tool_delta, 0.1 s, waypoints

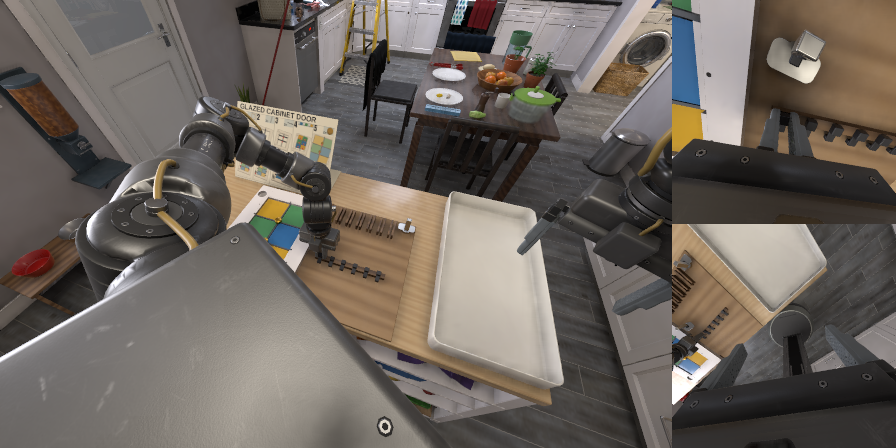R 319 312 176, 0 100 0, 67 0 -74, 110. L -47 699 462, 0 100 0, 94 0 -33, 13. Base. Head 48 50. Camera 1616, 0 77 64, 100 0 0

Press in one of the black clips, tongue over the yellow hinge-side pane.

R500501500 L499500499500500500487 B500500500 E499500
